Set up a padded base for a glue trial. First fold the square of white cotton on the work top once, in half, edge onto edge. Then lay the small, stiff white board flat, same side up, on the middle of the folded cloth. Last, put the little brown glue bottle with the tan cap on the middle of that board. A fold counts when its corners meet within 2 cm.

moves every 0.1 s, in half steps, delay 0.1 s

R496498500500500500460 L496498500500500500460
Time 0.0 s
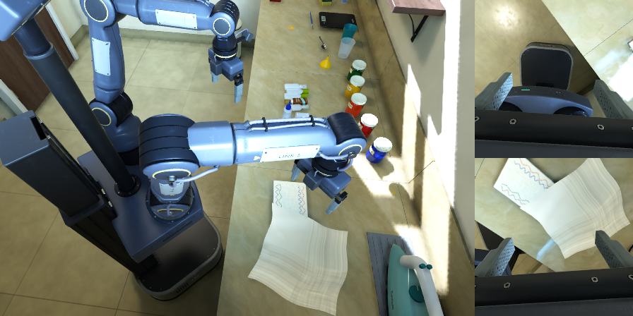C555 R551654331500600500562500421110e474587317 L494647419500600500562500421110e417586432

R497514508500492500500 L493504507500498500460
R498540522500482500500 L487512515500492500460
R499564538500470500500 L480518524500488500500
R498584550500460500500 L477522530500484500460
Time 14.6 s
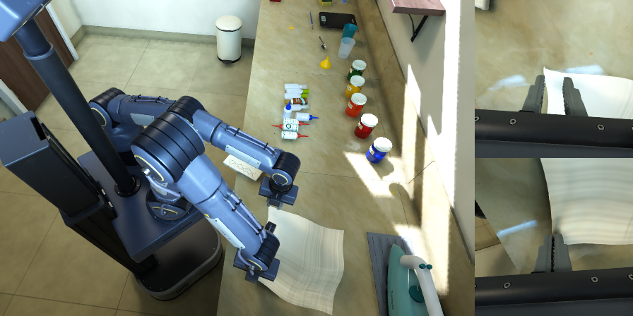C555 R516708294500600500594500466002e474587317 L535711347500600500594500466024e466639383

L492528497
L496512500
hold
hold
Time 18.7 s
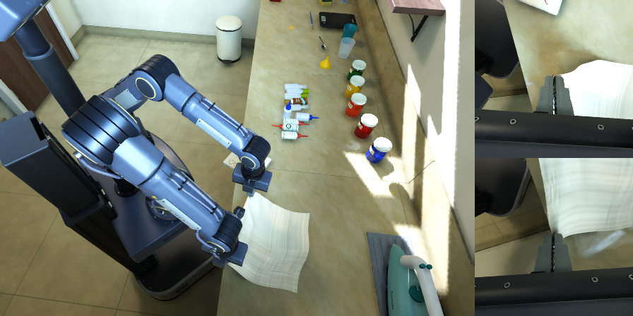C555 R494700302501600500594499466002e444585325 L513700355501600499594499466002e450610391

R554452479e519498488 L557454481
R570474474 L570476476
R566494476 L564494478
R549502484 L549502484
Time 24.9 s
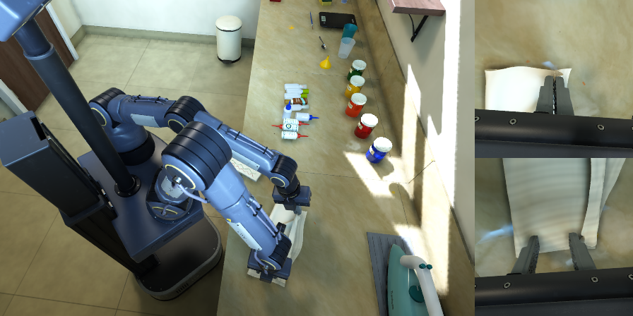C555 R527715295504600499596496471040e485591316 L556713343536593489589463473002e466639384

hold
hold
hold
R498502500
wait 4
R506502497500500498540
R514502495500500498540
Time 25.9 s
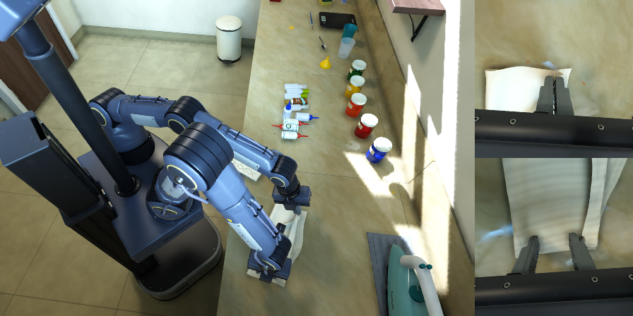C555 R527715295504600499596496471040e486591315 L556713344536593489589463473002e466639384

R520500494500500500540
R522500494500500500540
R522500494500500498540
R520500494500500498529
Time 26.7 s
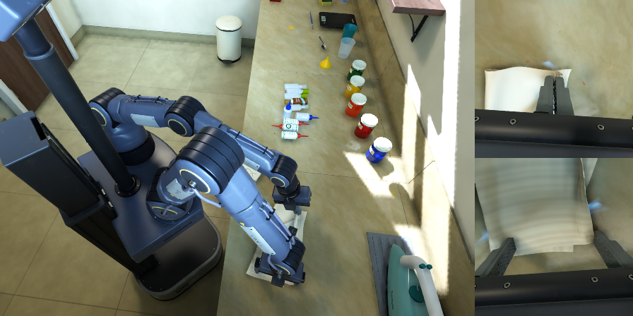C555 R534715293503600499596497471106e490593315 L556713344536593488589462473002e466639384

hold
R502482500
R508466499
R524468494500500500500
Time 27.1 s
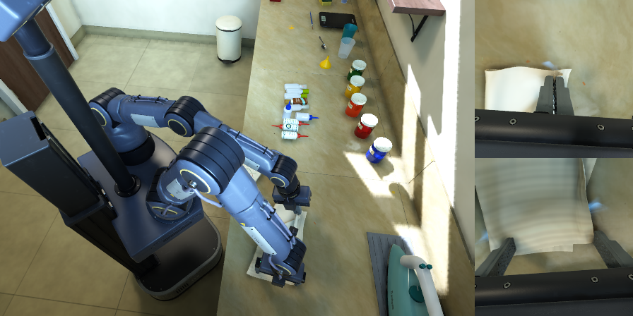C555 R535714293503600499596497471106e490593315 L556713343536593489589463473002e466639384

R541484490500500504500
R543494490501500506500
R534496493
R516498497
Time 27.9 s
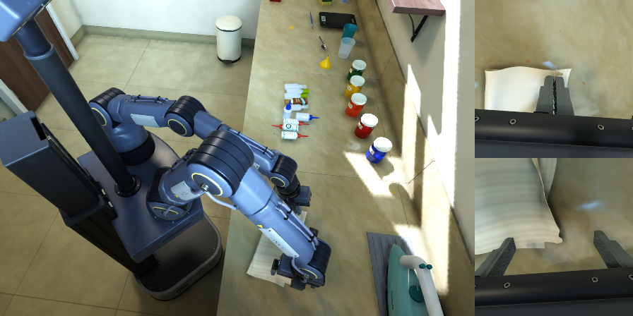C555 R545710291500600500596500471106e495595315 L556713343536593489589463473002e466639384

R496498500500500500460
R496498500500500500460
R498498502500500500460
R498498502500500500460
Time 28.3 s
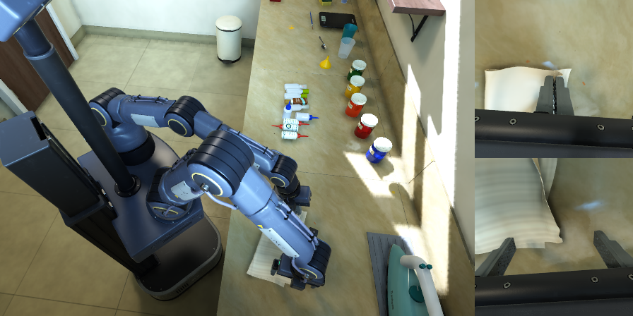C555 R545710290500600500596500471105e495595315 L556713343536593489589463473002e466639384

R498498500500500500460
R498498500500500498460
R498498500500500498460
R496498500500500500500
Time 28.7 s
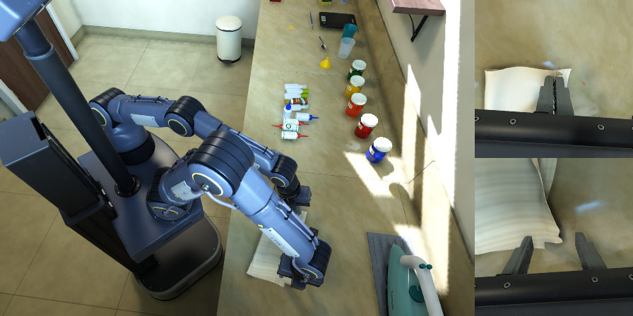C555 R545710291500600500596500471049e495595315 L556713343536593489589463473002e466639384

hold
hold
hold
R498506500
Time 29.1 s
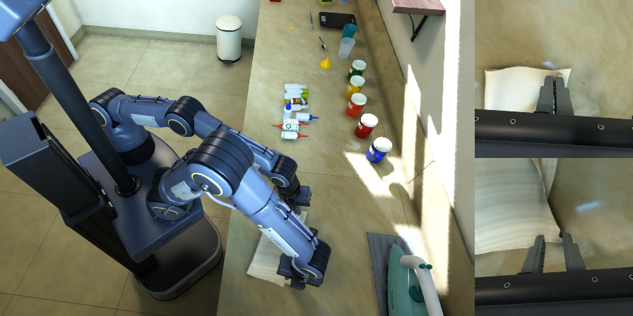C555 R545710291500600500596500471023e495595315 L556713343536593489589463473002e466639384

R500518500
R500526500
R500528498
R498518498
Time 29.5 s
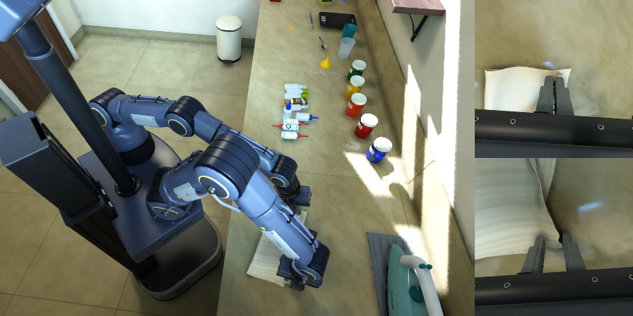C555 R545714290500600500596500471023e497597315 L556713343536593489589463473002e466639384

R496504500500500500497
R496502500500500500509
R498502500500500498490
hold
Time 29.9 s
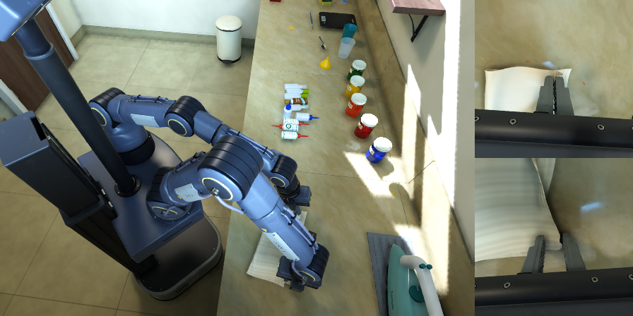C555 R545716290500600500596500470022e499598314 L556713344536593489589463473002e466639384

hold
hold
R498502500500500500506
hold
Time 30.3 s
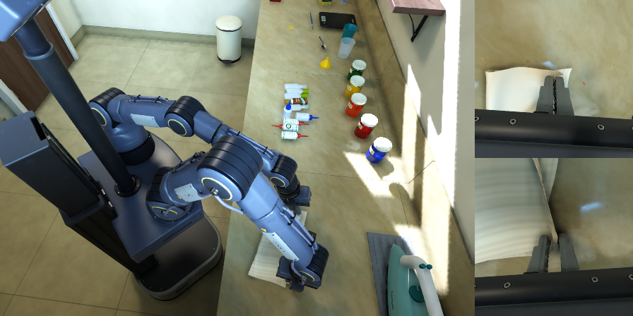C555 R545716290500600500596500470014e499598314 L556713344536593489589463473002e466639384

hold
hold
R496502502500500498491
R494502503500500500477
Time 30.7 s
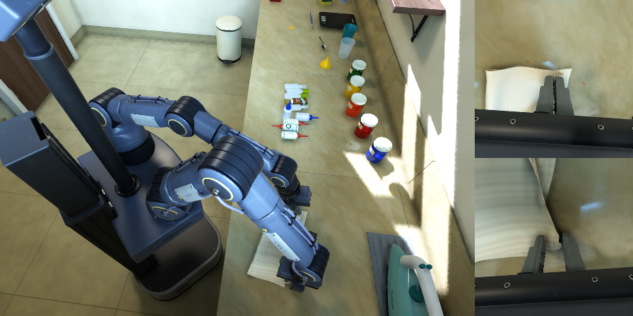C555 R545716290500600500596500470023e499598314 L556713343536593489589463473002e466639384

hold
hold
hold
hold
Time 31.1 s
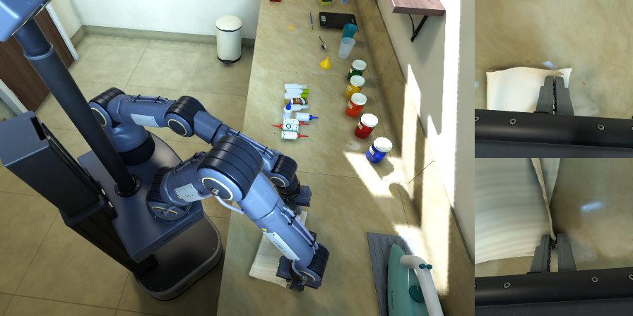C555 R545716290500600500595501470004e499598314 L556713344536593488589462473002e466639384

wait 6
R496498500
R492494503
R486482503
R480470506
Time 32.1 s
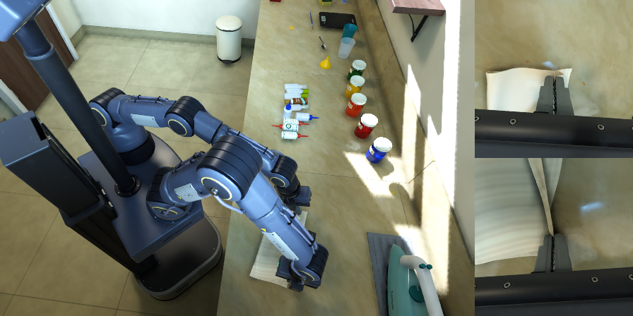C555 R544715291500600500596500470002e498597314 L556713343536593489589463473002e466639384

R475466508
R475468508
R482480506
hold
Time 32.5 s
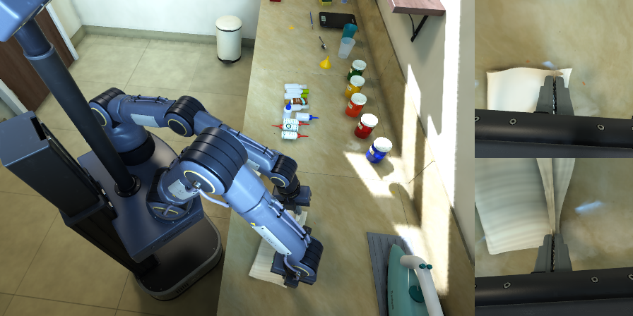C555 R540709292500600500595500470002e491593315 L556713344536593489589463473002e466639384

R498498500
hold
hold
hold
R484482501500504498500 L486484505502504504500
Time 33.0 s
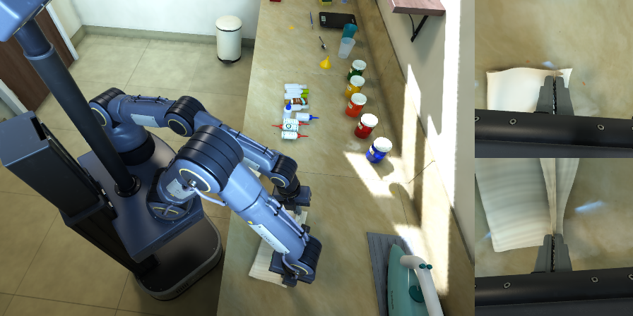C555 R539708292500600500596500470002e490593316 L556713343536593489589463473002e466639384

R468466505500508498500 L475468510505508510500
R457460508500510500500 L467458515505510514500
R457460508500510502500 L463460515505510514500
R457460512500506500500 L465460515505506514500
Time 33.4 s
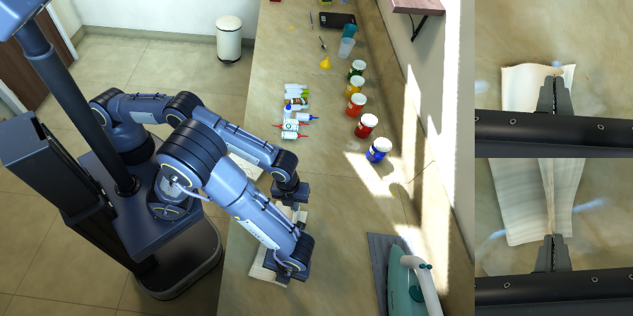C555 R534703293501600500594499466002e481589316 L552707345529595490589469467002e466635385

R453460514500504500500 L463458515505504516500
R453460516 L461458517505502514500
R453462518 L461460517505500514500
R451468518 L457466518507500515500
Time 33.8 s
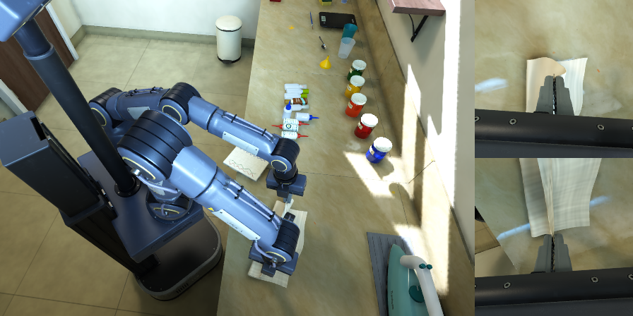C555 R524694296501600500593499462002e467586318 L544698348518598492591480463002e463629387

R450478520 L454474520507500515500
R446494521 L448490523507500515500
R444508521 L448502523507500513500
R451516518 L454510520505500512500
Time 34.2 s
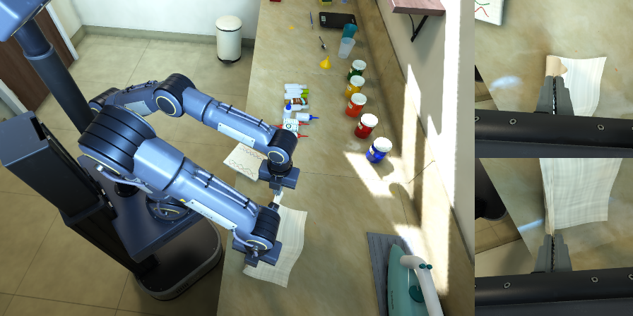C555 R514690300501600500593500462002e453585319 L535693352507600497592492463002e461623389

R463516515 L463512515505500510500
R477508510 L479508510
hold
hold
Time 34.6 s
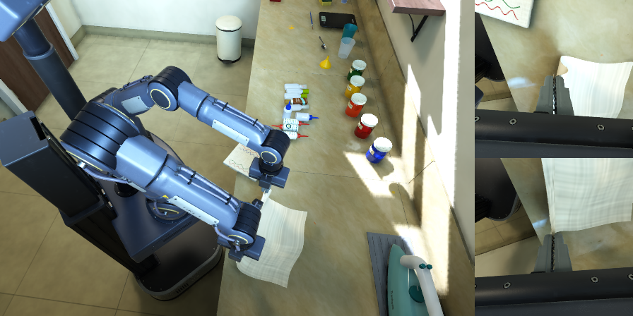C555 R506693304500600500593500462002e447585320 L527696355500600500593500462002e458619390

hold
hold
R513490493 L508494497
R531484485 L519490492
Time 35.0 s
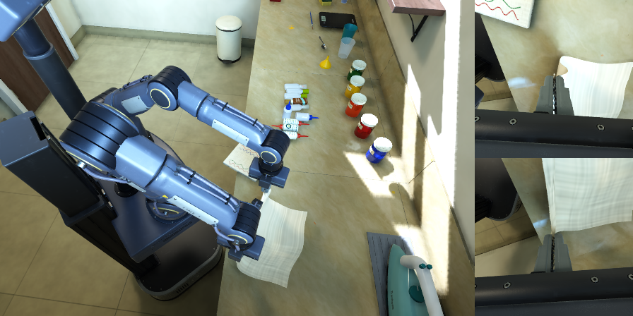C555 R506693304500600500593500462002e447585320 L527696355500600500593500462002e458619390

R541486482 L529498489498500498500
R543492482 L529508489498500496500
R543506482 L527516490497500492500
R539522483 L527520490497500492500
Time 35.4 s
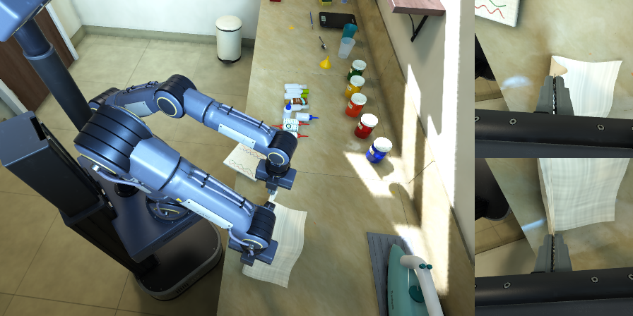C555 R514690300500600501593500462002e454585319 L533695353501600499593498463002e462626388

R537530485 L527524490497500492500
R535534487 L525526492497500490500
R533534487 L521526492497500490500
R533536485 L521526492497500490500
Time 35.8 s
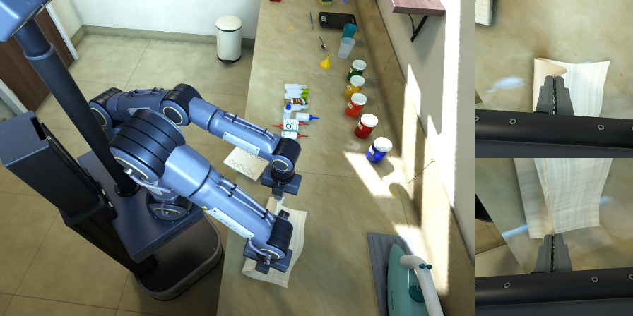C555 R523697297500600501593500462002e468586317 L539701351507600497592492463002e464631387

R531536485 L521528492495500490500
R529536487 L521526492495500488500
R529538489 L519528492495500488500
R529538487 L517528492497500488500
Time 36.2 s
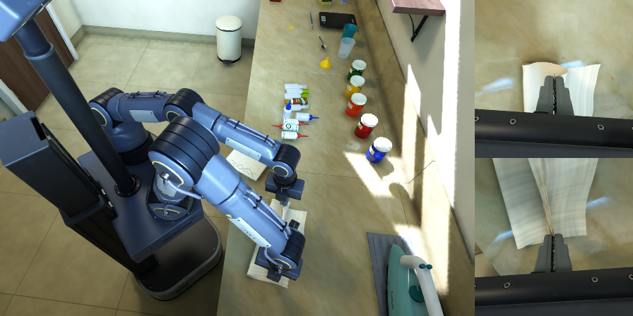C555 R531705294500600501593500462002e482589317 L544707349515599493592484463002e466635386

R525534488 L515524493497500490500
R519528490 L512518495497500492500
R512516495 L506510499
L500502502500500498500
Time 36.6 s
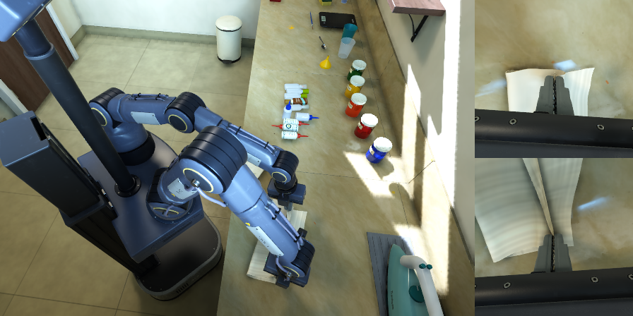C555 R537713292500600501593500462002e492594316 L548713347522597491590477464002e467637386

hold
hold
L496498500500500500524
hold
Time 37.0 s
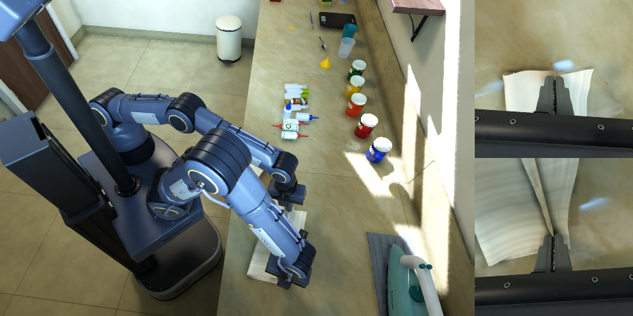C555 R538714292500600500593500462002e493594315 L549713347522597490590476464002e467638386

hold
hold
hold
hold
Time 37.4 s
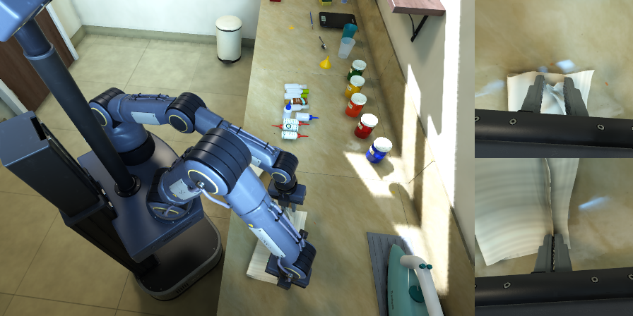C555 R537714291500600500593500462002e493594315 L549713347522597490590476464026e467638386

L496496500
L496486500
R496498498 L496474500
R496498496 L498464500
R495498494 L498460500
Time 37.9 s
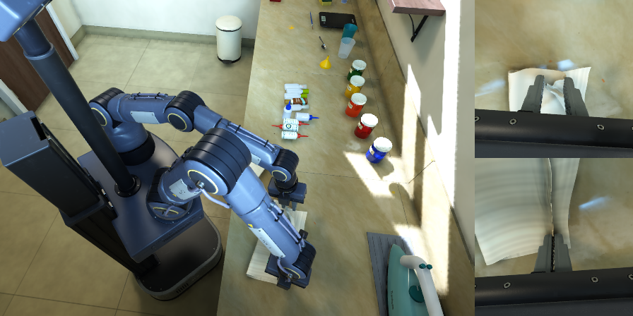C555 R537714291500600500593500462002e493594315 L548710347522597490590476464026e466636386

R497498494 L496464500
R497498494 L496470500
L496484500
hold
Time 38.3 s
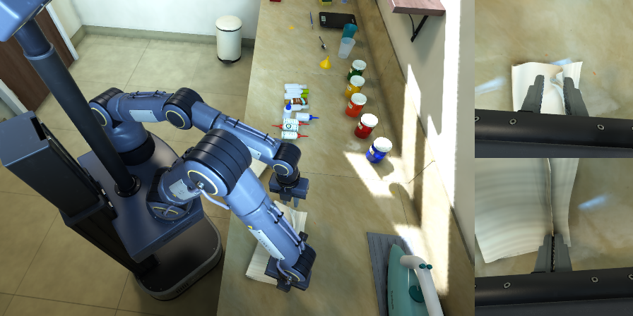C555 R537714290500600500593500462002e493595315 L548703347522597490590476464026e465634386

L498498502
hold
hold
hold
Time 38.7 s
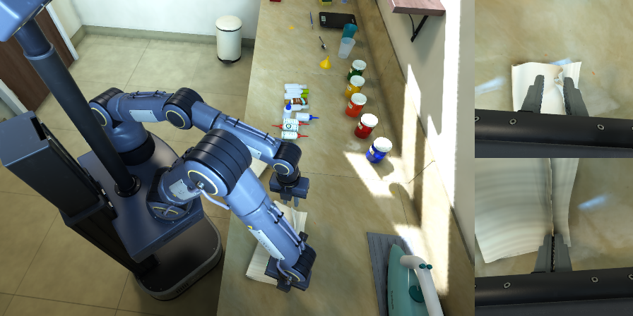C555 R537714290500600500593500462002e493595315 L549703347522597490590476464026e466634386

R498498500500500500524
hold
hold
hold
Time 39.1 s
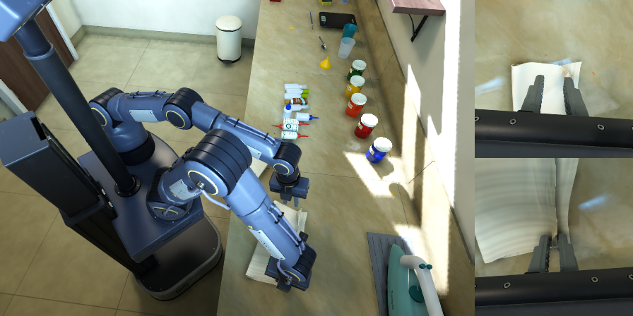C555 R537714290500600500593500462019e494595315 L549703347522597490590476464026e466634386

hold
hold
R496492502
R496482502
R498470500 L496498500
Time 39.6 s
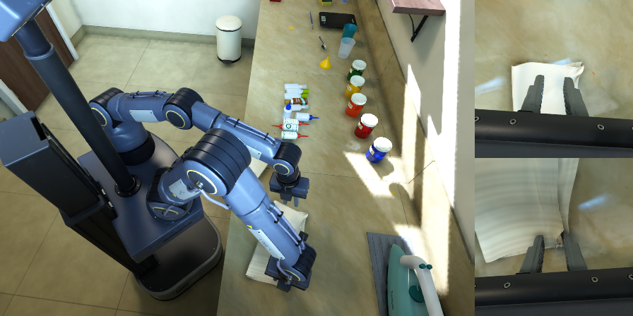C555 R537713290500600500593500462026e493594315 L549703347522597490590476464026e466634386

R498462498
R498460500
R496466500
R496476500
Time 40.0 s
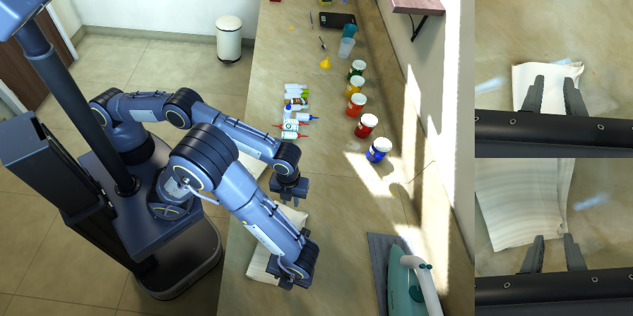C555 R537705290500600500593500462026e488592316 L549703347522597490590476464026e465634386

R498488500
hold
hold
hold
R502488520500500500534 L480484522502500504500
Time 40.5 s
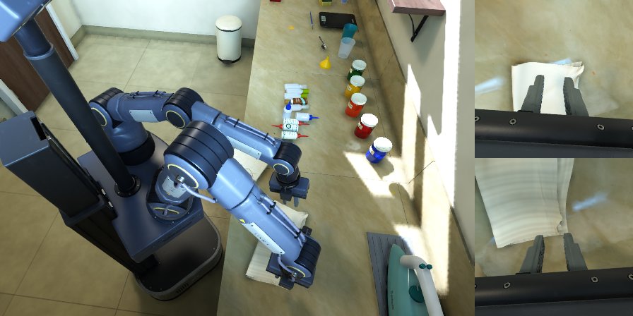C555 R537703290500600500593500462026e486591316 L549703347522597490590476464026e466634386

R508478541 L462470546505500510500
R510470563498502498500 L446454569507500515500
R507472578 L433448582508500519500
R500480592500504496500 L426446591508500519500
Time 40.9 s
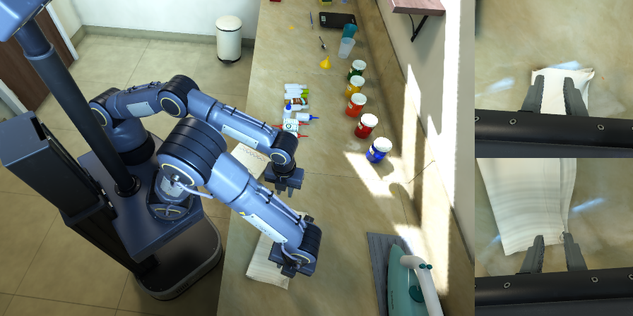C555 R539700298500600500592499462028e482589317 L542697356515599494591483463026e462624391

R493488601498508496500 L422448599508500517500
R487492606497510494500 L419454604505500516500
R485496604497510494500 L419464604505500512500
R485498606497510494500 L419472606
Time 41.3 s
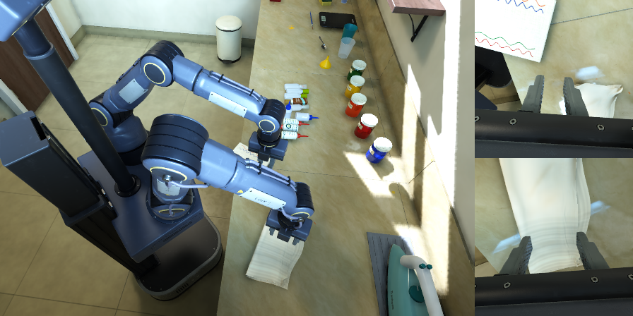C555 R538697319503600498590496458060e476587317 L526687376503600498593497462026e452607403

R485498606497510494500 L421478605
R485496606499510494500 L421480605
R485498604499510494500 L421482603
R483498602497510494500 L421482603
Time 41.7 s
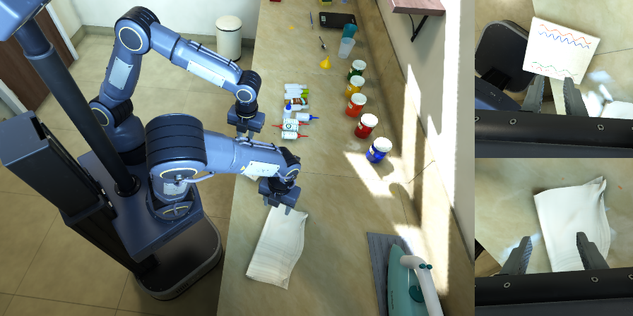C555 R535696343507600495587491451060e477588318 L508682399501600499593499462026e437594418

R477500600495510492500 L421482603
R471502599495508490500 L421482603
R464506597493506487500 L421482605
R456508592491506485500 L423482605
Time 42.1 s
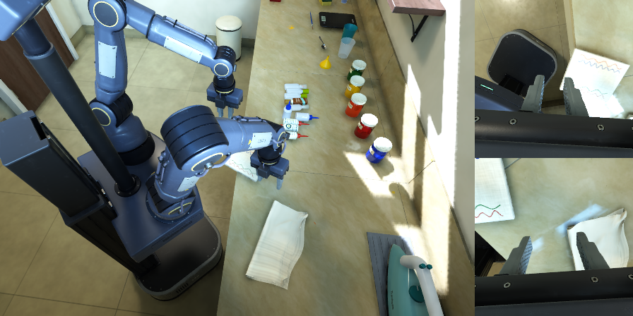C555 R531697365513599491583484446060e485589324 L491678422501600499593499462026e420587430

R450512589490504483500 L421482605
R443514581488504481500 L421482605
R438516576486502479500 L423482603
R436516574486500477500 L423484603
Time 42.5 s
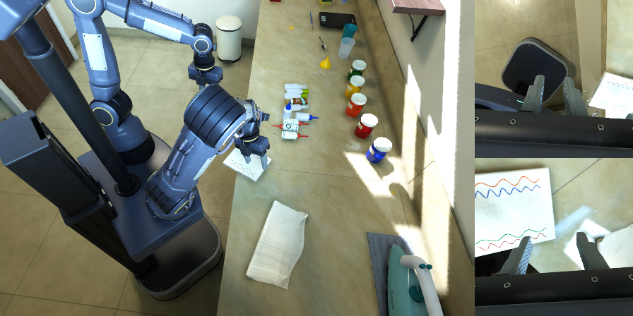C555 R520700385525595482578469446060e492590339 L474674445501600499593499462026e402585439

R438516570486502479500 L422484599
R441516563488502481500e494526611 L426484597
R450512553490500483500e488526593 L435484584
R463508537493500487500 L451488563
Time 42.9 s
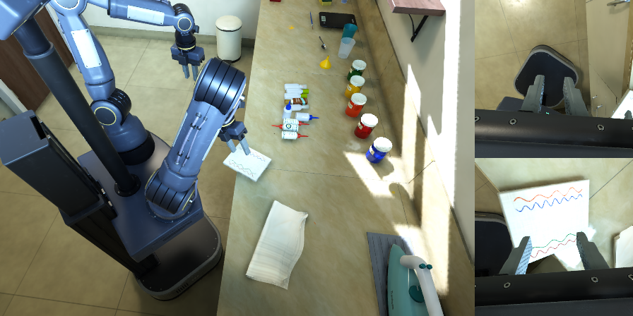C555 R506703400540587472571451450060e493594365 L457671468501600499593499462026e388586443

R472506527493500493500 L466490545
R487504511496500496500 L484494521
R496502502
hold
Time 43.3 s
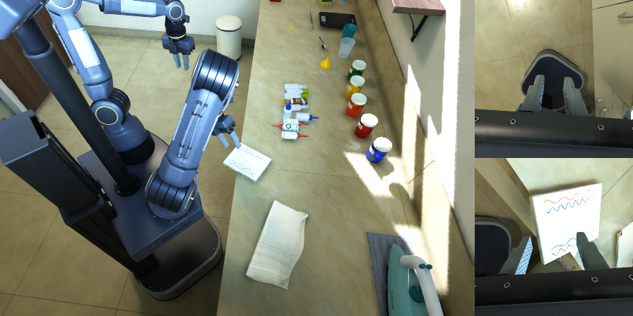C555 R500705407546582467568443453060e490598376 L449669478501600499593499462026e383586443

hold
L500500498
hold
R502498496
hold
